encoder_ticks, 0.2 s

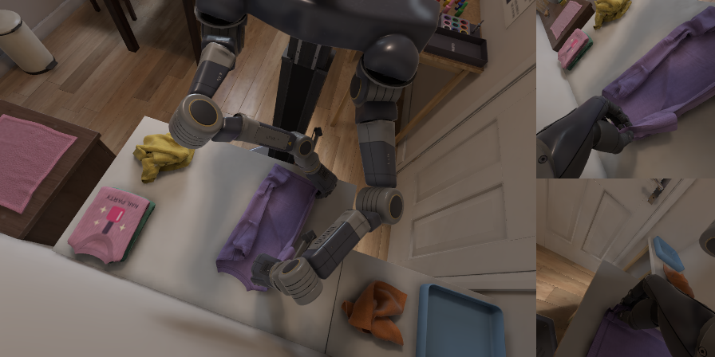R joints -18 90 -122 99 40 -33 69, 229 208 819, 0 5 -100, 12 99 5, 0, tips 15 39 125, 21 51 126, 4 49 126, -13 47 122, -28 49 109. L joints 24 65 -60 61 70 -94 -67, 557 154 862, 3 32 -95, 9 94 32, 2, tips 16 -40 123, 21 -57 125, 4 -57 125, -12 -52 122, -28 -55 109. Torso joints 547. Base. Camera 628 104 1615, -41 -9 -91, -37 93 7
1838,3070,657,3177,2498,1678,2833,0,15,39,125,21,51,126,4,49,126,-13,47,122,-28,49,109,2324,2783,1364,2742,2840,984,1285,2,16,-40,123,21,-57,125,4,-57,125,-12,-52,122,-28,-55,109,547,0,0,2048

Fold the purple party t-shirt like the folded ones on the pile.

1898,3022,673,3220,2371,1664,2873,0,17,54,120,20,40,122,5,45,124,-13,47,122,-28,49,109,2299,2788,1353,2739,2832,980,1283,0,16,-47,121,21,-53,124,4,-54,124,-12,-52,122,-28,-55,109,546,0,0,2048
